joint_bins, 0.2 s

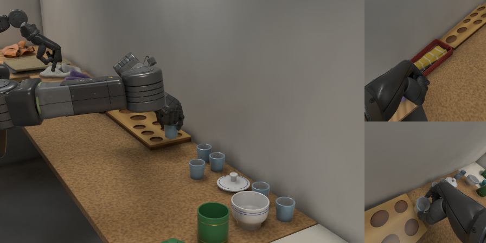R joints 110 47 -100 108 -122 101 -44, 560 -277 79, 24 8 -97, 30 -95 0, 23, tips 15 20 124, 15 72 126, 6 44 63, -10 43 56, -22 42 51. L joints 105 72 -78 95 99 -68 -1, 539 354 152, -5 -9 -99, -90 44 0, 0, tips 21 -44 81, 17 -48 125, 6 -43 74, -10 -40 66, -22 -39 60. Torso joints 166. Base. Camera -392 -1237 602, 68 65 -35, 69 -72 0

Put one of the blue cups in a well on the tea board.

126 114 129 109 128 125 124 21 128 128 128 128 128 128 128 128 128 128 128 128 128 128 128 128 128 128 128 128 128 128 0 128 128 128 128 128 128 128 128 128 128 128 128 128 128 128 128 128 128 128
